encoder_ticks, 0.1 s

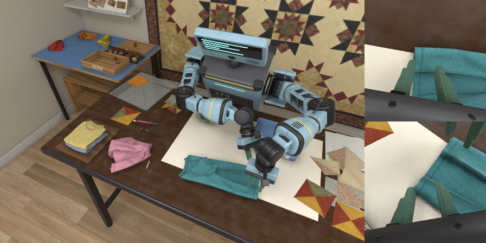R joints 122 -12 -83 76 -115 65 35, 516 254 64, 40 50 -77, 82 -56 6, 34. L joints 144 37 -115 73 -70 80 32, 636 287 60, 9 -3 -100, 1 -100 3, 33. Torso joints 349. Base. Camera 1234 281 900, -65 -35 -68, -46 89 -1
3440,1909,1099,2909,739,2790,2449,34,3691,2463,736,2873,1251,2961,2411,33,349,0,0,2048

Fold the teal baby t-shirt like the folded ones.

3428,1897,1095,2895,729,2775,2457,34,3687,2464,727,2873,1256,2947,2444,33,348,0,0,2048
